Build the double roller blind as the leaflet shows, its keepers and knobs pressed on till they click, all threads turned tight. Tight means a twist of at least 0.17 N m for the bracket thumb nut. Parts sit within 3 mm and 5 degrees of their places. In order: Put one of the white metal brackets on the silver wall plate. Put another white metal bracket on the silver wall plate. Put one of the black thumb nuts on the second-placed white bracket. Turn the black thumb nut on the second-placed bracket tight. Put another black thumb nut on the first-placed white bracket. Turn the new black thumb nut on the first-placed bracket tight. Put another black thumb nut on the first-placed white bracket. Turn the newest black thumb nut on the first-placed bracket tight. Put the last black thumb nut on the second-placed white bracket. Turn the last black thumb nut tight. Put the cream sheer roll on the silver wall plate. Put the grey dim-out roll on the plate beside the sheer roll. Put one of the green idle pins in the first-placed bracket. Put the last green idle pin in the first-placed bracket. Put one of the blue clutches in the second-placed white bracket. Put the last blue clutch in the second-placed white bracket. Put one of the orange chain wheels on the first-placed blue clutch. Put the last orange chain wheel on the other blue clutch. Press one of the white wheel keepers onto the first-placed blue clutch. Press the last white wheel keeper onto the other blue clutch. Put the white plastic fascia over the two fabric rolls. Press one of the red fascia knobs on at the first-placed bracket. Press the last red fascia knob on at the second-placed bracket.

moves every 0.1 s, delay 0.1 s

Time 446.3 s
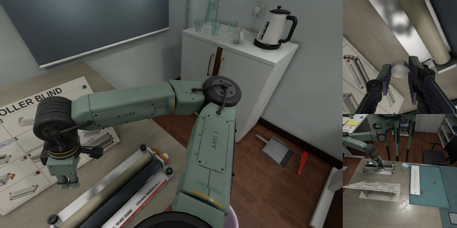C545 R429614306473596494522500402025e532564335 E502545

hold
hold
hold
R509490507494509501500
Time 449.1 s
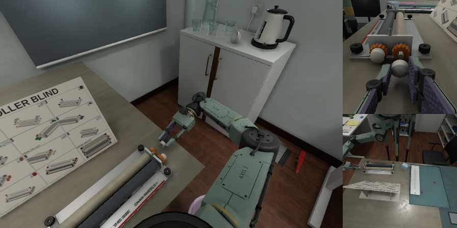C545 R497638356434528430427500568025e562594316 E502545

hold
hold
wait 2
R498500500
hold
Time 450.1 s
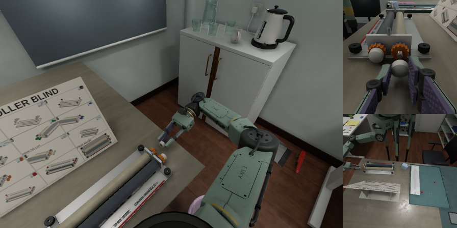C545 R496638355435528430427500568025e562594316 E502545

R488500487
R491500490
R495500494
hold
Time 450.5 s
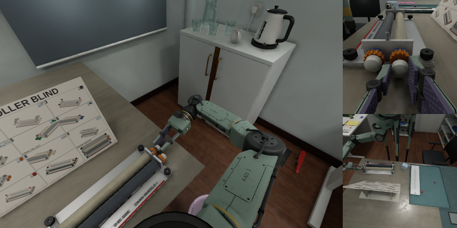C545 R492638351435528430427500568025e564594314 E502545

hold
hold
R499500499
R498500498
R498500497
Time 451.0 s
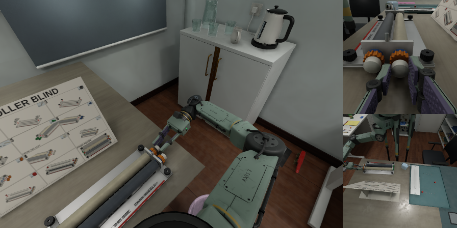C545 R491638350435528430427500568025e565594314 E502545

R498500497
R497500497
R497500497
R498500498
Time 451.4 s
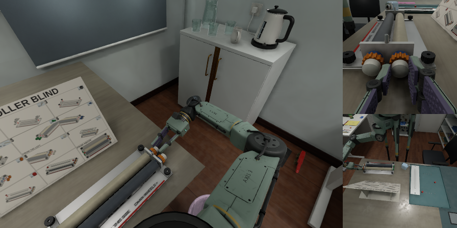C545 R490638349435528430427500568025e565595313 E502545

R499500499
hold
hold
hold
R499500500500500500510
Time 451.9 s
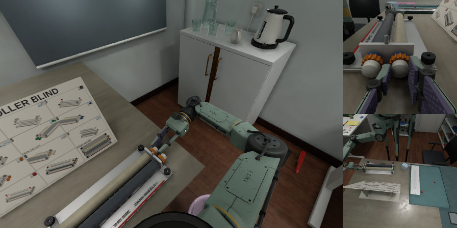C545 R490638349434528430427500568025e565595313 E502545

R499500500500500500506
hold
hold
R501500500
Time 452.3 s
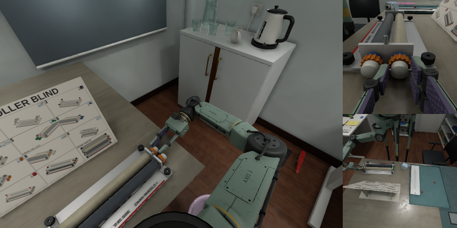C545 R490638349434528430427500568032e565595313 E502545

hold
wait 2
R507496508
R514490515500500499526
R514478515500501497500e499482506
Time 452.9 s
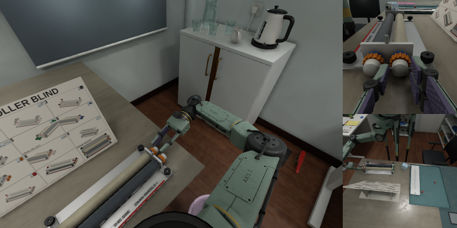C545 R493636352435528430427500568032e564594314 E502545

R509469510499503493500e505471502
R502474503497506482500
R497486497494510472500
R495494494493514468500
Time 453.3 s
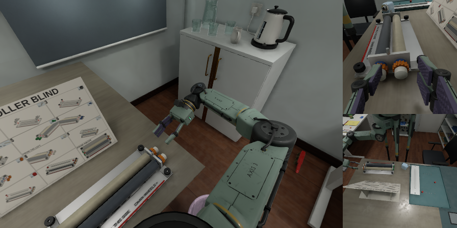C545 R494626354437541434436521574058e567579314 E502545

R494496494494516468500e505450493
R494496494495518468500
R494497494496519469500
R495497494497521470500
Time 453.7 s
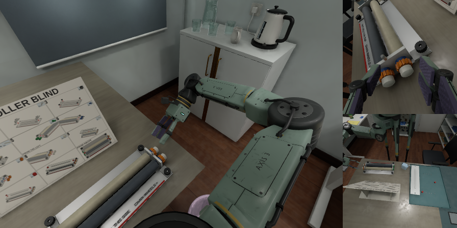C545 R491625351447564445474550583058e568558311 E502545

R494496494498523471500e492452490
R494496493498525472500e496464488
R494496494499525474500e499477489
R494496494501527475500e501483489
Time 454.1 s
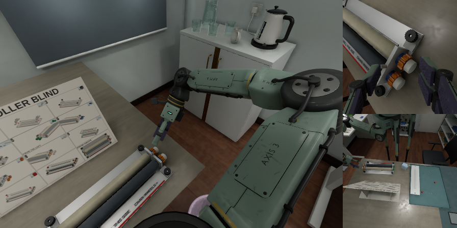C545 R489624348460582459524553582058e566542307 E502545

R495496495502527476500e499484491
R496497495502521482500e498489495
R497498497501514488500e498494498
R498499499501508494500
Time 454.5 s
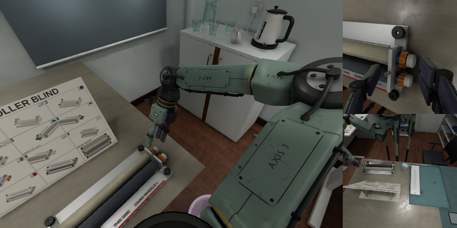C545 R487622346474592472561538569058e565537304 E502545

hold
hold
hold
R498511496e507518504
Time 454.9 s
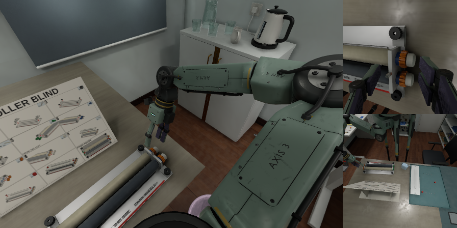C545 R487622346475593473563537568058e565536304 E502545

R495522493e511533508
R494523493e511534507
R496517495e505521505
R498509497e502509502
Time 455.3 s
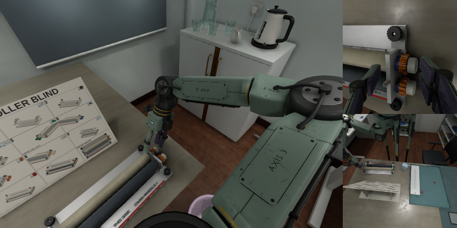C545 R485631344474593473563537568058e569548306 E502545

hold
hold
R500500500500500500460
R500500500500500500460
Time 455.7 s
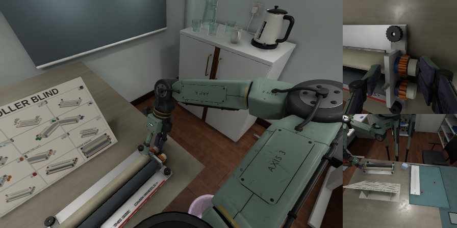C545 R485631344474593473563537568057e569549307 E502545

R500500500500500500460
R500500500500500500460
R499501499499500500460
R500501499499500500460
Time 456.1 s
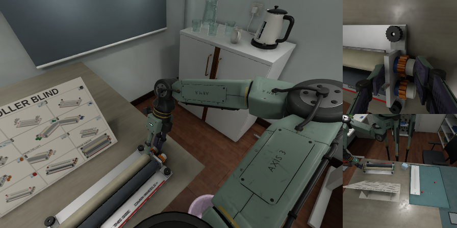C545 R485631344475593473563537568045e569549307 E502545

R500501499499500500460
R500501499499501500460
hold
R500502499499500501500
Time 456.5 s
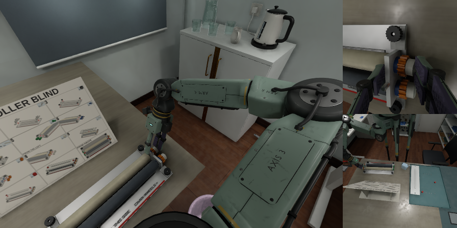C545 R485631344476593474564536568044e568548307 E502545

hold
hold
hold
hold
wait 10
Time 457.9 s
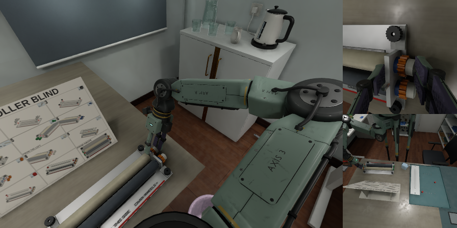C545 R485631344475593474563536568044e568548307 E502545

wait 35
R499503498
R498504498
hold
hold
hold
hold
R499503498
R500502499
hold
hold
hold
hold
hold
hold
R498504498
R496506496
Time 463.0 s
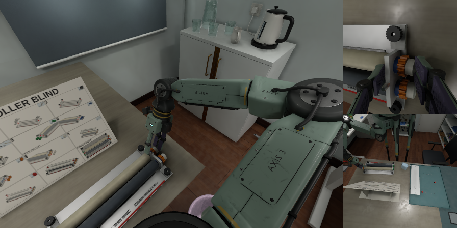C545 R485631344475593474563536568044e568548307 E502545

hold
hold
hold
hold
R498504498
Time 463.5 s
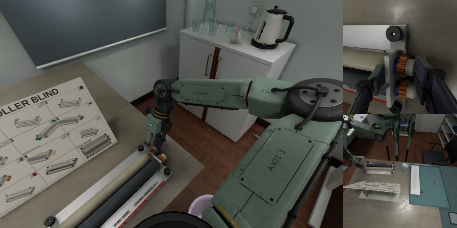C545 R485631344475593474564536568044e568548307 E502545

R500502499
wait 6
R500500500500500500500
hold
hold
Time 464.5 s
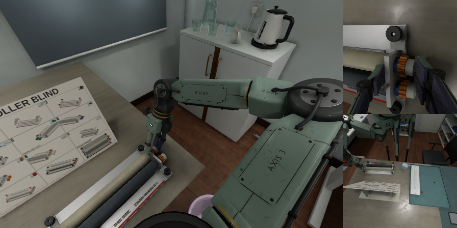C545 R485631344476594475564535569044e568548307 E502545

hold
R500501500499500501512
R500501500498500501500
R499501500
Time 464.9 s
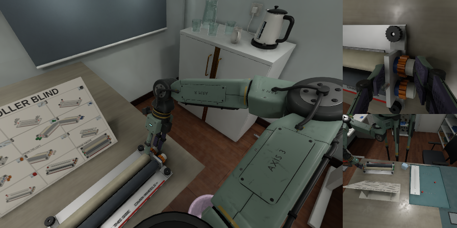C545 R485631344476593474564536568049e568548307 E502545

R499501500499500501500
hold
hold
hold
hold
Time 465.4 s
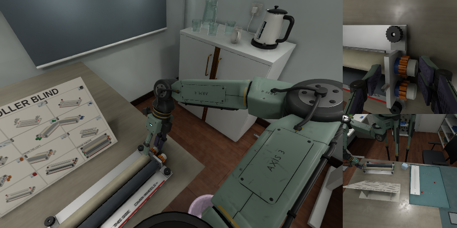C545 R485632344475593473563537568056e568549307 E502545

hold
R501500499
hold
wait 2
R503490503
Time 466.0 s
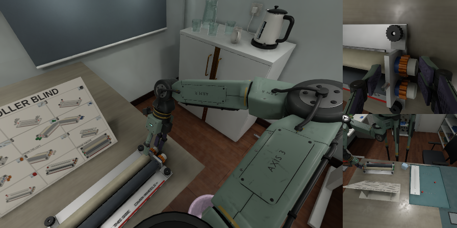C545 R485632343475593473563537568056e569549307 E502545

R505479506500500500476
R506471507e503494494
R505467506e505502495
R503462504e503498495
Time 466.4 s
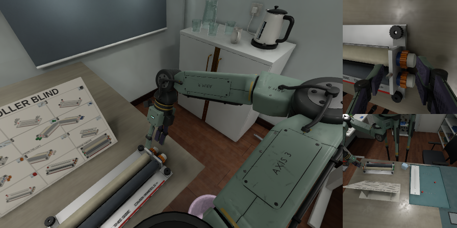C545 R487620346475593473563537568040e570547304 E502545

R501459501e502497496
R500466500e502503499
R500477500e501503500
R500490500499500500500
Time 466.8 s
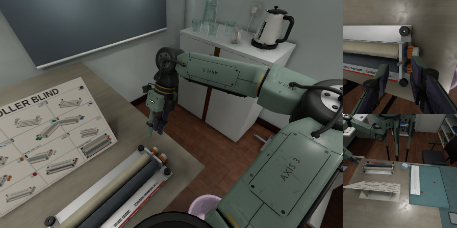C545 R487606346475593473563537568032e571547303 E502545

hold
R499500500
hold
hold
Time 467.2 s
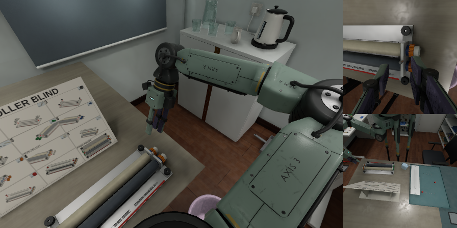C545 R487605346475593473563537568032e571546303 E502545

B497501506
B492501516
B486502527
B481503537
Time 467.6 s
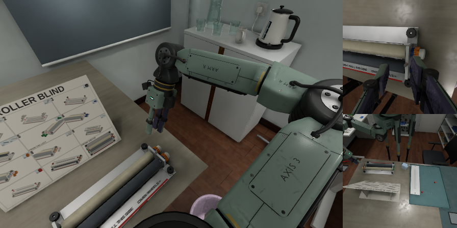C545 R487605346475593473563537568032e571547303 E502545

B476503547
B471503557
R500499499 B467504564
B464504570
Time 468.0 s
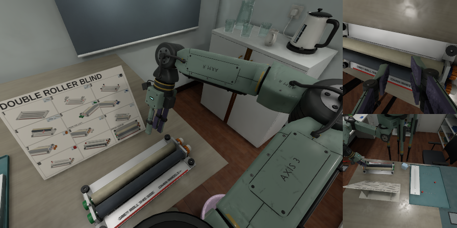C545 R487605346475593473563537568032e570547303 E502545

B462504574
B461504577
B460504578
B460504578
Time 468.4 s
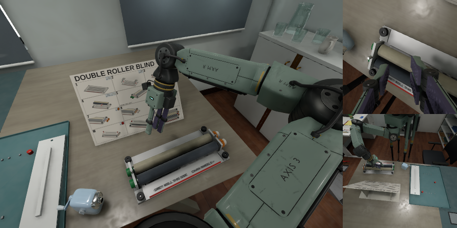C545 R487605346475593473563537568032e571546303 E502545

B461504577
B464503570
B467503565
B470503559
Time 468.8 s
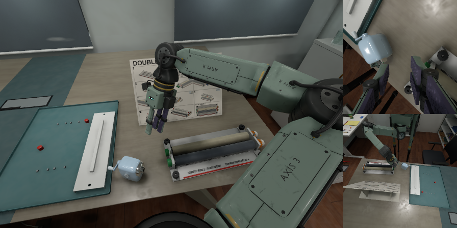C545 R487605346475593473563537568032e570546303 E502545

B475503551
B480503540
B485502530
B490502519
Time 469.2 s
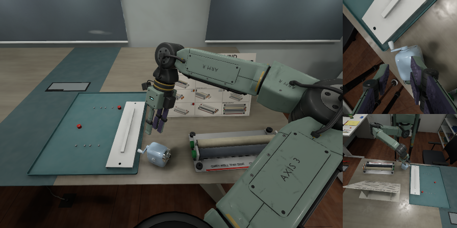C545 R487605346475593473563537568032e571546303 E502545

hold
hold
hold
R492504510501507496500 B499500501
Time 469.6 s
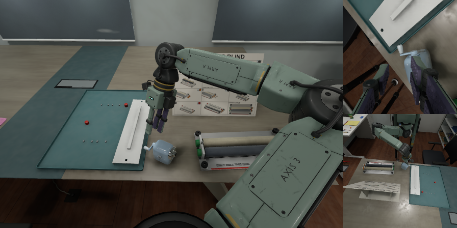C545 R487605346475593473563537568032e570546303 E502545

R483509521502515492500e483496518
R475514531503522489500e474499528
R471518537504526487500e467502533
R468519540505529486500e461503535
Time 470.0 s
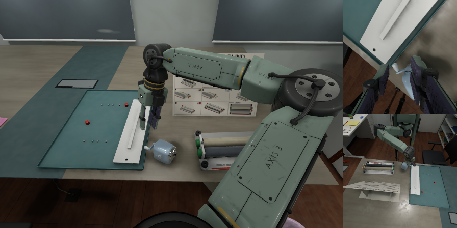C545 R478611358483597482585524547032e560546314 E502545

R467518540507530487500
R467517540508530488500e456500529
R471516537508527490500e459507526
R478513528506521493500
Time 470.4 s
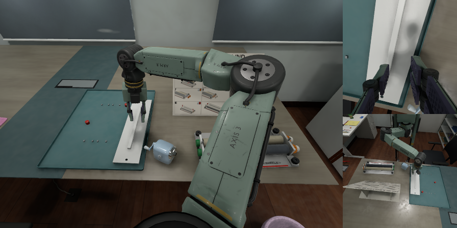C545 R465618375496600495599505509032e542547327 E502545

R485509520505515495500
R493503509503507497500
hold
R500500500501501500500
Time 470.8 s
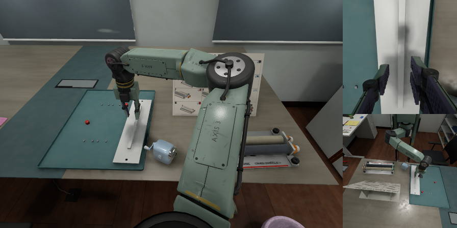C545 R461620380500600499600500496032e535547330 E502545

hold
hold
R501514500
R502527500
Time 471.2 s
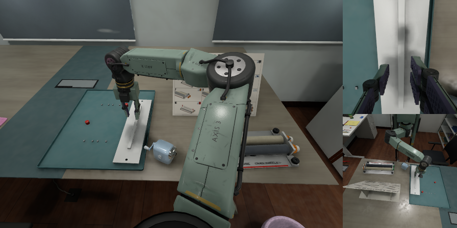C545 R461622380500600500600500495032e535548330 E502545

R501530499
R500524500
R500519500
R500516500
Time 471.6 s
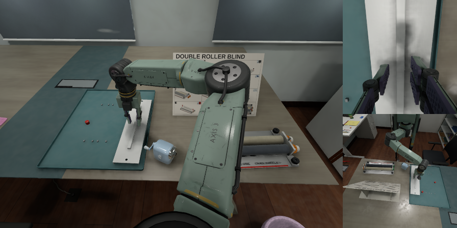C545 R461633380500600500600500495032e535553332 E502545

R500509500
hold
hold
R500500500500500500468
hold
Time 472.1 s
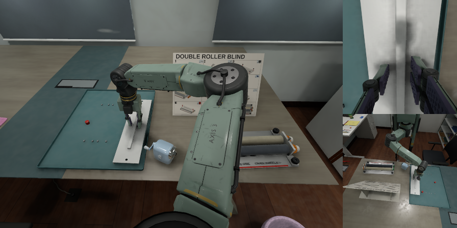C545 R461635380500600500600500495032e535554332 E502545

hold
hold
hold
hold
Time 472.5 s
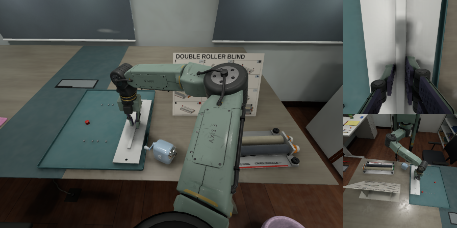C545 R461635380500600500600500495014e535554332 E502545

hold
hold
hold
hold
R501488500
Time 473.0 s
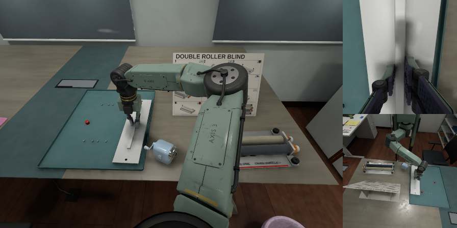C545 R461635380500600500600500495013e535554332 E502545

R502475499500501500500
R505462497500503500500
R510455494500504500500
R514449492500506500500e516481486
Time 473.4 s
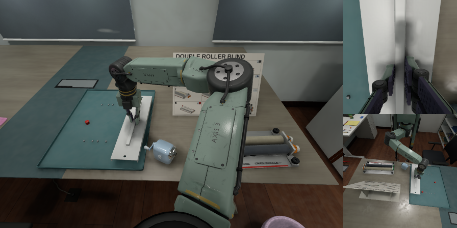C545 R462624379500600500600500492013e538546329 E502545

R517447491500507500500e518490488
R518446491499507500500e518497490
R518445490499508500500e515491488
R518446490499508500500
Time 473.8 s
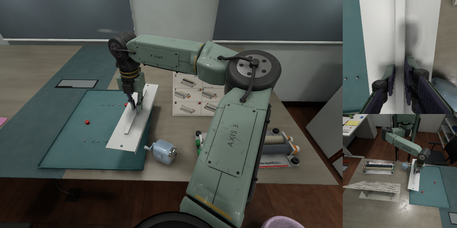C545 R470602375499600500598501482013e545543323 E502545

R519445490500508499500
R521447489500509499500e510488487
R524448487500510500500e513492487
R528451485499512500500
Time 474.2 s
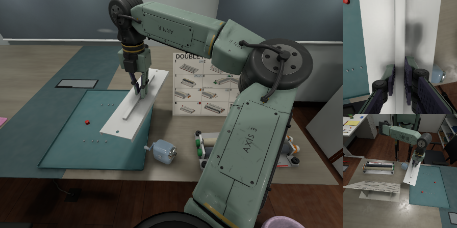C545 R478579370500600501595500470013e550536317 E502545

R531453483499513500500
R534455481500514500500
R538458480500516500500
R541464479499518500500
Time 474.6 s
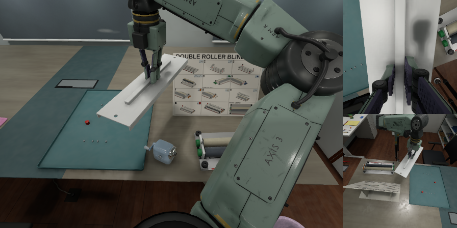C545 R491560363499600501588501452013e557527305 E502545

R544471477499518500500
R547480475499520499500
R550488473499521499500
R550500473499521500500e528507460
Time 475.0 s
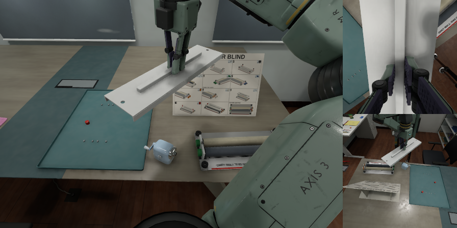C545 R510549353500600500571500430013e567523288 E502545

R551510473499521500500e533523466
R547521475499520500500e532528469
R545529477499519500500
R540536479499517500500
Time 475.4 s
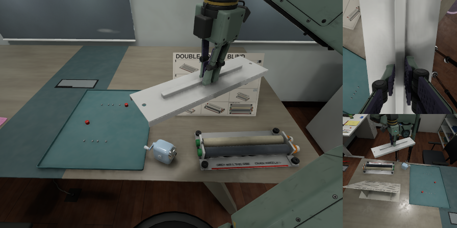C545 R530555342500600500547500412013e580533273 E502545

R536540480500516500500e518517458
R531544483500513500500e514517461
R528547485500512500500e513522467
R523550488499510500500
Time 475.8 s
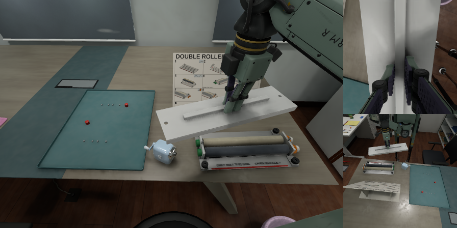C545 R545573334500600500527500404013e587541257 E502545

R520551489500508500500
R519553489500508500500
R519552489500508500500
R518551490500508500500
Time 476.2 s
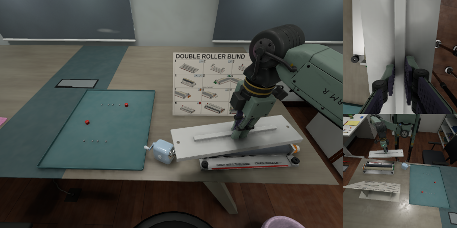C545 R553595329500600500514500401013e591552247 E502545

R517547490500507500500
R514536492500506500500
R509523495500504500500
R504511498
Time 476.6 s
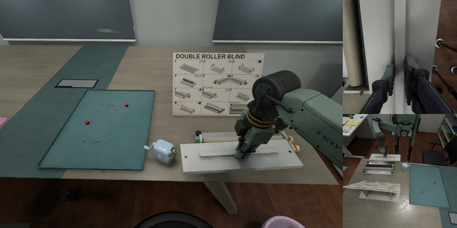C545 R560613325499600500504500400013e592560241 E502545

hold
hold
hold
hold
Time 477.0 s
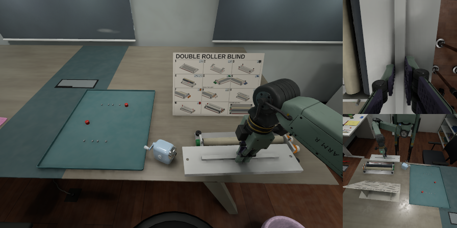C545 R561615325500600500504500400013e592561240 E502545

R506500509e501503509
R513501519e502505516
R519503529
R523504536500500499500
